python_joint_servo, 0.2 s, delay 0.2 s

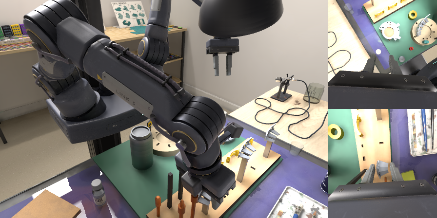R joints -5 58 4 58 -9 65 -79, 623 -91 86, 0 26 -97, 100 1 0, 40. L joints -14 -10 -32 122 -5 45 -54, 359 301 199, 35 -24 -91, -57 -82 0, 35. Torso joints 444. Base. Camera 795 -361 488, -66 56 -51, 65 76 0
right.servo_j([-0.092, 1.007, 0.077, 1.014, -0.165, 1.139, -1.376])
right.gripper.move(0.040)
left.servo_j([-0.251, -0.180, -0.552, 2.134, -0.093, 0.794, -0.935])
left.gripper.move(0.035)
torso.move(0.444)
base.move(0.000, 0.000, 0.000)

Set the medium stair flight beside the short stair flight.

right.servo_j([-0.092, 1.008, 0.077, 1.011, -0.165, 1.142, -1.376])
right.gripper.move(0.025)
